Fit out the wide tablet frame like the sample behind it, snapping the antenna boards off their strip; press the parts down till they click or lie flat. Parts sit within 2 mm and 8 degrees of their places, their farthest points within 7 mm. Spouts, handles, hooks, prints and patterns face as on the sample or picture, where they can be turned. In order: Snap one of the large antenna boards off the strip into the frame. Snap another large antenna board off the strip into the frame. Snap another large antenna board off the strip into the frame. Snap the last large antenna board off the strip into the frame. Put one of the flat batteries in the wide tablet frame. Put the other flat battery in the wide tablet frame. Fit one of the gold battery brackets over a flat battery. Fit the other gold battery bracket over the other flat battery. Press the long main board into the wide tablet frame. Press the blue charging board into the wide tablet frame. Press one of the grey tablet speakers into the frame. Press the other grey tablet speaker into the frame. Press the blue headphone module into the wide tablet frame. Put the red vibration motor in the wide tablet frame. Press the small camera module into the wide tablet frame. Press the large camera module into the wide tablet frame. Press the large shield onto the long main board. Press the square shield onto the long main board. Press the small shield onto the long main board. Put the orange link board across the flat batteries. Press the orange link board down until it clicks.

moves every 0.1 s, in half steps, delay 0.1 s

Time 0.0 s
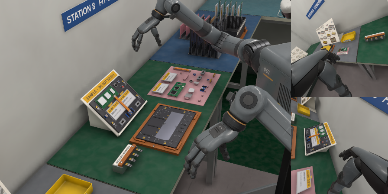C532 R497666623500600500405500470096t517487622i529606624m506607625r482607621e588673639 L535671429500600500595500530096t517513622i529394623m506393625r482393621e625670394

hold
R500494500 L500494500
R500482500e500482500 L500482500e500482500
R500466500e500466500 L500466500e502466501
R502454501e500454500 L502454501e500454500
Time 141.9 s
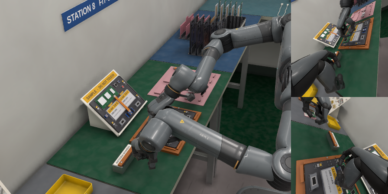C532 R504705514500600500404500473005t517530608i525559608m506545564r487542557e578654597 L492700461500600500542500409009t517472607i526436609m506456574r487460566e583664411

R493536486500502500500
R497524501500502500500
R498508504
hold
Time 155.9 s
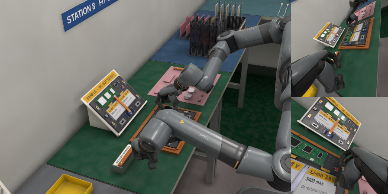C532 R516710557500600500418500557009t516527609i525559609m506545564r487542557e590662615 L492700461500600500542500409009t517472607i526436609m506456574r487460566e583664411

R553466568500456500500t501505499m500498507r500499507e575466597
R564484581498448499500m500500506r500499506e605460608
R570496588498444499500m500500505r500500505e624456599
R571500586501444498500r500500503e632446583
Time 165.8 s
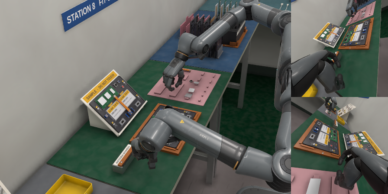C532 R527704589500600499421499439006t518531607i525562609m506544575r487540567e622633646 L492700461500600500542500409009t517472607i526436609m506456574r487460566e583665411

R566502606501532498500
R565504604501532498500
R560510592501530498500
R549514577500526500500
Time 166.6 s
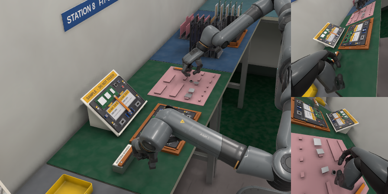C532 R549709624499600500404499473006t518531607i525562609m506544575r487540567e652624649 L492699461500600500542500409009t517472607i526436609m506456574r487460566e583664411

R500500500
hold
R500502500
R500510500
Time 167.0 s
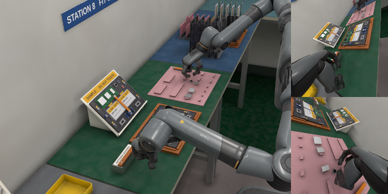C532 R549710624500600500404500473006t518531607i525562609m506544575r487540567e652624649 L492700461500600500542500409009t517472607i526436609m506456574r487460566e583664411

R500520500
R500524500
R500524500
R500520500500502500500
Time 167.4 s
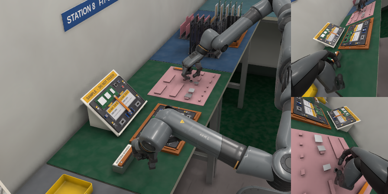C532 R549714624500600500404500473006t518531607i525562609m506544575r487540567e651626650 L492700461500600500542500409009t517472607i526436609m506456574r487460566e583664411

R500516500
R500510500
R500506500
hold
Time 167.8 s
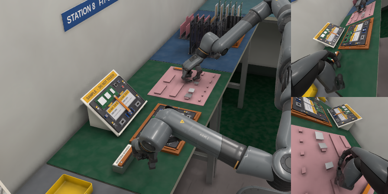C532 R549718624500600500403500474006t518531607i525562609m506544575r487540567e650628650 L492700461500600500542500409009t517472607i526436609m506456574r487460566e583664411

hold
Rt500502500i500497500
Rt500505500i500495500
hold
Ri500495500
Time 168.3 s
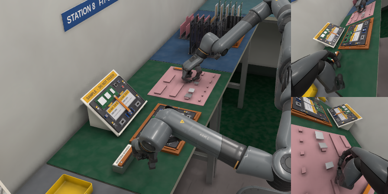C532 R549718624500600500403500474002t518533607i525559609m506544575r487540567e650629650 L492700461500600500542500409009t517472607i526436609m506456574r487460566e583664411

Rt500499499i500499499
Rt501502499i500497498m500500499r500500499
Rt501504497i500495496m500500497r500500497
Rt501506497
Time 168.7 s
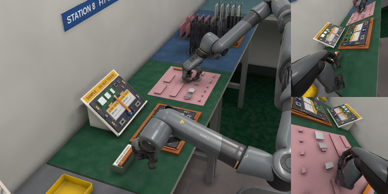C532 R549718625500600500403500474002t517533608i525558609m506544574r487540566e650629650 L492700461500600500542500409009t517472607i526436609m506456574r487460566e583664411

Rt501507497i500494497m500500497r500500497
Rm500500497r500500497
Rm500500497r500500497
Rm500500497r500500497
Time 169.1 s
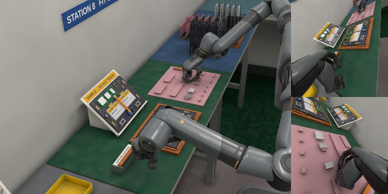C532 R549718625500600500403500474002t517533607i525558609m506544570r487540562e650629650 L492700461500600500542500409009t517472607i526436609m506456574r487460566e583664411

hold
R500498500m500500497r500501497
R500482500
R497462497499504502500
R486446476500512500500m500500497r500501498
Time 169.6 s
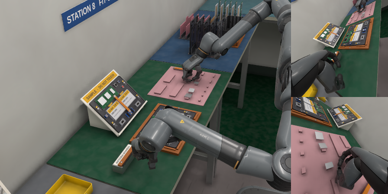C532 R549716625500600500403500474002t517533607i525558609m506544566r487541558e650628650 L492700461500600500542500409009t517472607i526436609m506456574r487460566e583664411

R472440450500522500500
R454456422500530500500e455520504
R441478401500534500500e420546502
R435494394500534500500e399562495
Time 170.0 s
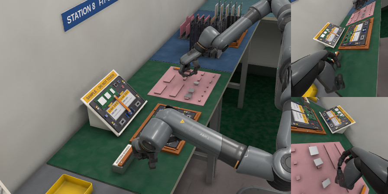C532 R543705614500600500401500489002t517533607i525558609m506544564r487542557e647628650 L492699461500600500542500409009t517472607i526436609m506456574r487460566e583664411

R434498394499534502500e386564482
R435500394499536502500
R436500393502536501500
R436498393502536501500
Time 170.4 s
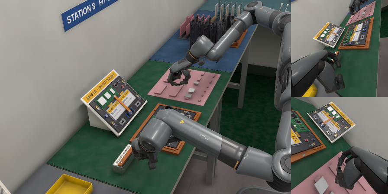C532 R529704591500600499401500516002t517533607i525558609m506544564r487542557e622642646 L492700461500600500542500409009t517472607i526436609m506456574r487460566e583665411

R436500393499536502500e380538416
R437502395499534502500e391526405
R439506396500534500500e401520394
R450516412500532500500
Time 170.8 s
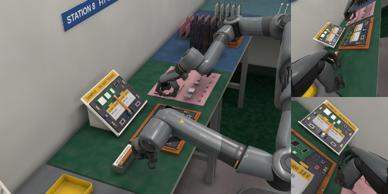C532 R515704568500600500409500542002t517533607i525558609m506544564r487542557e596650628 L492699461500600500542500409009t517472607i526436609m506456574r487460566e583664411

R461524430499526502500
R477530463501516503500
R492530488
R500520500
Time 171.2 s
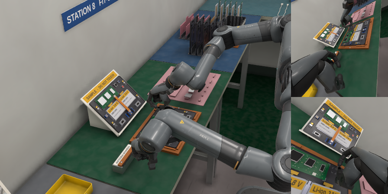C532 R506709553500600500419500559002t517533607i525558609m506544564r487542557e584655610 L492700461500600500542500409009t517472607i526436609m506456574r487460566e583664411

hold
hold
hold
R501504498500496500500t501508497i499493497m500501500r500501500
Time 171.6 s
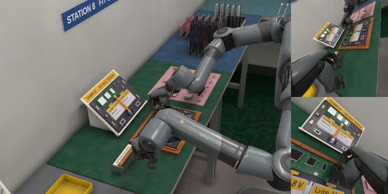C532 R506712553499600500419499559002t517533607i525558609m506544564r487542557e584656609 L492700461500600500542500409009t517472607i526436609m506456574r487460566e583664411

R499508497500494500500t502512494i499489494
R498510499500492500500
R500510500500492500500t502513494i499487493
R502508501
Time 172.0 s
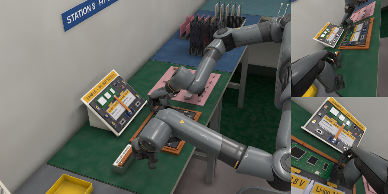C532 R505713553499600501417499555002t517533608i525558609m506545564r486543557e584657610 L492700461500600500542500409009t517472607i526436609m506456574r487460566e583664411

R502506501500498500500
R502512501
R502522501
R504532500
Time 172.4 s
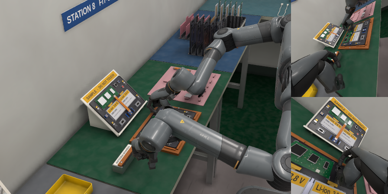C532 R506714552499600500416499554002t517533608i525558610m506545564r486543557e585657610 L492699461500600500542500409009t517472607i526436609m506456574r487460566e583664411

R504540500
R504540500
hold
hold
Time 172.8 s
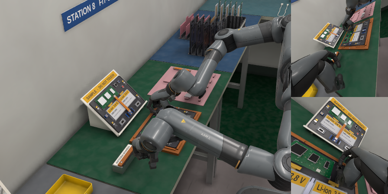C532 R506715552497600500416498554003t517533606i525559608m506545564r486543557e585658610 L493699461500600500542500409009t517472607i526436609m506456574r487460566e583664411

R504522502t502511497i499488495e500500500
R502510501t501508499i499491497e497494501
R500502500t501502499i500497499
R500496500t500499499i500500499
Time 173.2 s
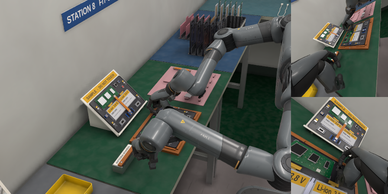C532 R506715552499600500416499554002t516533606i525558609m506545564r486543557e584657610 L492700461500600500542500409009t517472607i526436609m506456574r487460566e583664411

R500496500t500498499i500502499
hold
Rt500499500i500503500m500500502r500499502
R500494500t500498501i500504500m500499505r500499505
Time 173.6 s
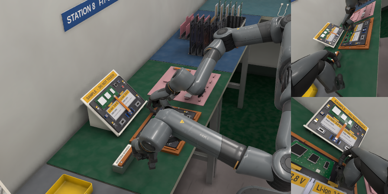C532 R506715552500600500416499554004t516532606i525560608m506545564r486543557e584657610 L492700461500600500542500409009t517472607i526436609m506456574r487460566e583664411

R502480501t501492503i501509501m500498507r500497506
R509464509t501491503i501509501m500499508r500498506
R533460534497500501500t501493501r500499505
R558466561495500502500m500500504r500500504e550486579
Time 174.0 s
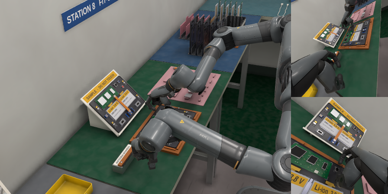C532 R506710553499600500416499554014t517526608i526568609m506543570r487540563e585655612 L492700461500600500542500409009t517472607i526436609m506456574r487460566e583664411

R578480581492502503500m500500502e573488596
R589494590491502500500e592492598
R593500592493500501500e606490591
R589502590493500501500e614482579
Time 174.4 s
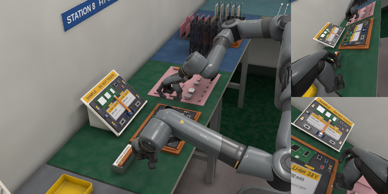C532 R522705569497600495416500554018t518523608i526570609m506543574r487540566e600653631 L492700461500600500542500409009t517472607i526436609m506456574r487460566e583664411

R582506581493500501500e611474565
R570510569493500501500
R549516548
R525520527
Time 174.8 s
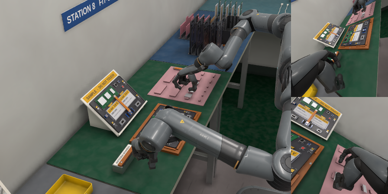C532 R539706587495599490416502554018t518523608i526570609m506544574r487540566e624648646 L492700461500600500542500409009t517472607i526436609m506456574r487460566e583664411

R510516511
hold
hold
hold
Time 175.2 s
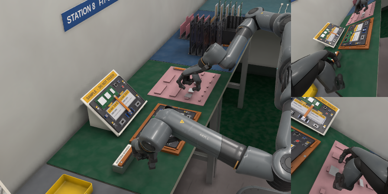C532 R543709590495599489416502554018t518523608i526570609m506544574r487540566e629647647 L492700461500600500542500409009t517472607i526436609m506456574r487460566e583664411

R500510500
R499522497
R499526497498502499500
R498524499
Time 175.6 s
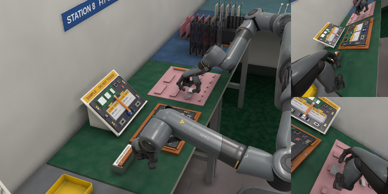C532 R543712590496599489416502554018t518523608i526570609m506544574r487540566e629649647 L492700461500600500542500409009t517472607i526436609m506456574r487460566e583664411

R499518497
R499514497
R500510500498500499500
R500508500
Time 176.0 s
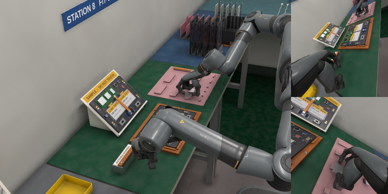C532 R542716589496599488417503555018t518523608i526570609m506544574r487540566e628652646 L492700461500600500542500409009t517472607i526436609m506456574r487460566e583664411

hold
hold
Rt500503500i500497500
Rt500505500i500495500
hold
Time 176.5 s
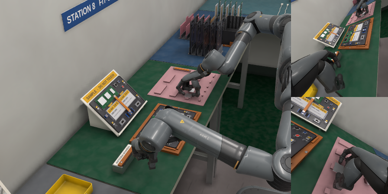C532 R542717589496599488417504555016t518524608i526569609m506544574r487540566e628652646 L492700461500600500542500409009t517472607i526436609m506456574r487460566e583664411

Ri500495500
Rt500498500i500499500
Rt500500499i500497498m500500499r500500499
Rt501503498i500495497m500500497r500500497
Rt501505498i500495497
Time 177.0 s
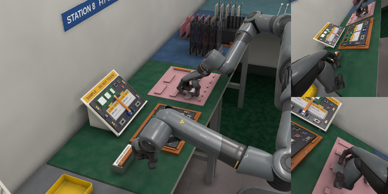C532 R542716589496599488417504555013t517525608i526566609m506544574r487540566e628652646 L492700461500600500542500409009t517472607i526436609m506456574r487460566e583664411

Rt501506498i500494498m500500497r500500497
Rm500500497r500500497
Rm500500497
Rm500500497r500500497
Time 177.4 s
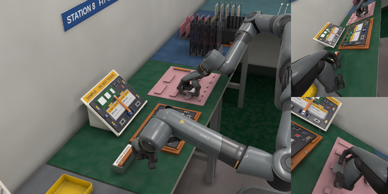C532 R542716589496599488417504555013t517525608i526566609m506544570r487540562e628652646 L492700461500600500542500409009t517472607i526436609m506456574r487460566e583664411

hold
R500498500m500500497r500500497
R500484500
R497466497
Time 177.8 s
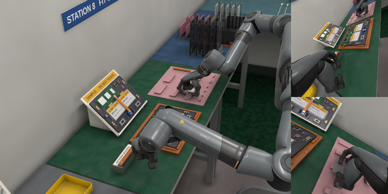C532 R542716589496599488417504555013t517526608i526566609m506544567r487540559e628652646 L492700461500600500542500409009t517472607i526436609m506456574r487460566e583664411

R482450477502500501500m500501498r500501499e468482494
R465444451503500499500
R446460425505500498500
R433482409505500498500m500501499r500501499
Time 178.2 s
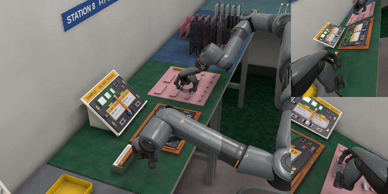C532 R537706582496599489417503555013t517526608i526566609m506545564r487541558e621649645 L492699461500600500542500409009t517472607i526436609m506456574r487460566e583664411

R430494403505500498500e390520427
R430498403505500498500e397512417
R431498404504500500500e408506411
R431498404504500500500e420502405
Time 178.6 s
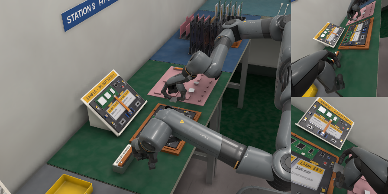C532 R522704561499600493417503555014t517526608i526566609m506545564r487542557e598654629 L492700461500600500542500409009t517472607i526436609m506456574r487460566e583664411

R430498403504500500500e428498398
R428500402504500500500e437494391
R429502405504500502500e448492387
R433504409504500502500e460490384
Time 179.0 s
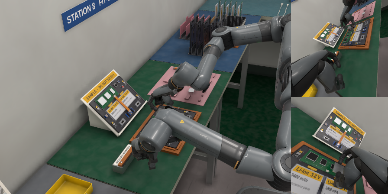C532 R506704539500600497417502555014t517526608i526566609m506545564r487542557e581653606 L492700461500600500542500409009t517472607i526436609m506456574r487460566e583664411

R443510422504500502500e474492392
R454520440502500501500
R472526465
R488528488
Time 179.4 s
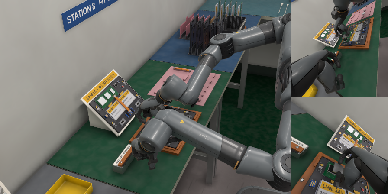C532 R495708523501600500417501556014t517526608i526566609m506545564r487542557e575651582 L492700461500600500542500409009t517472607i526436609m506456574r487460566e583664411

R497518503
R498506504
hold
hold
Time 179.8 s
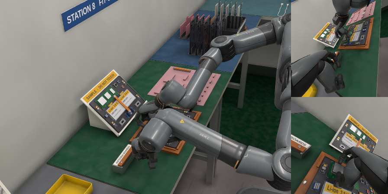C532 R494711523500600499417500555014t517526608i526566609m506545564r487542557e575653578 L492700461500600500542500409009t517472607i526436609m506456574r487460566e583664411

R500504500t500507498i499492497r500501500
R502510501t501511496i499488495m500499500
R503512499t501512495i499488494
R500510500500502500500t502513495i499487494
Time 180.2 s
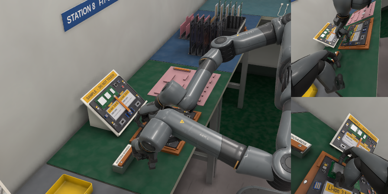C532 R494712523500600499417500555013t517526608i526565609m506545564r486543557e575654578 L492700461500600500542500409009t517472607i526436609m506456574r487460566e583664411

R500506500
R500506500
R502514501
R504522502
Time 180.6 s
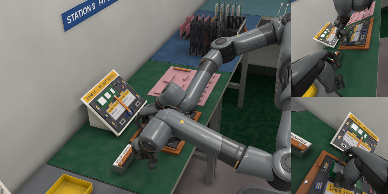C532 R494714523500600499417500556013t517526608i526565609m506545564r486543557e576654578 L492700461500600500542500409009t517472607i526436609m506456574r487460566e583664411

R504534502
R505544502
R504542502
hold
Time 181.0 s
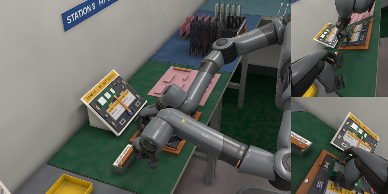C532 R494715523498600499417499556013t517527606i526567608m506545564r486543557e576655577 L493699461500600500542500409009t517472607i526436609m506456574r487460566e583664411

hold
R501522503t502511498i499486496
R499508502t501508499i499490497
R499500502t501503499i500496499
R499494502t500500499i500501499e496488500
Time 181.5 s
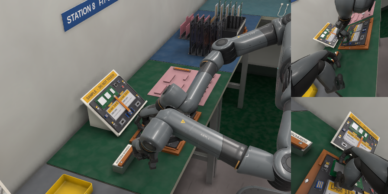C532 R494715523499600499417500556013t517526607i526567609m506545564r486543557e576656578 L492700461500600500542500409009t517472607i526436609m506456574r487460566e583664411

R500492500t500499499i500502499
Rt500498499
R500498500i500501500
R499496502t500498501i500501501m500499504r500499504
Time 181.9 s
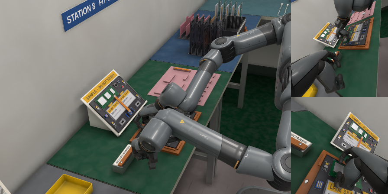C532 R494714523500600499417500556014t517526606i526568608m506545564r486543557e575654578 L492700461500600500542500409009t517472607i526436609m506456574r487460566e583664411

R501480503m500499507r500498506
R506464507i500501501m500499507r500498507
R524458535503500499500t501499501m500500506r500499505
R545462566505500498500m500500505r500499504
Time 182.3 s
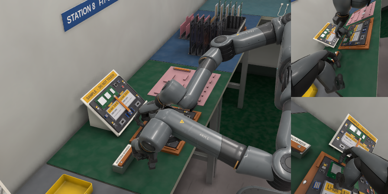C532 R495708524500600500417500556016t517524607i526569609m506543571r487541563e575652583 L492700461500600500542500409009t517472607i526436609m506456574r487460566e583664411

R561478589506500496500e518496607
R569492601507498494500r500500502e532498615
R572498604507498494500e542502611
R572500604507498494500e550500603
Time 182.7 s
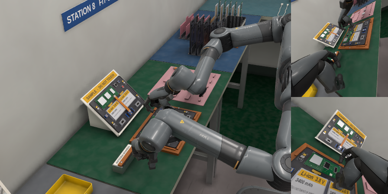C532 R509704544502600504417499555017t517523607i526569609m506543575r487540566e581652607 L492700461500600500542500409009t517472607i526436609m506456574r487460566e583664411

R574502605507498494500e560496601
R574502605507498494500e566490593
R574502605507498494500e573486587
R574502605507498494500e581482582
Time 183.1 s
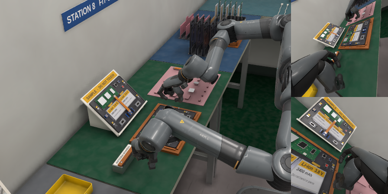C532 R522704564504600508416499554017t517523607i526569609m506543575r487540567e592651624 L492700461500600500542500409009t517472607i526436609m506456574r487460566e583664411

R572502604509498495500e587478574
R571502602509500495500e590474564
R564508592507500494500e586476552
R553512576506498496500e577476539
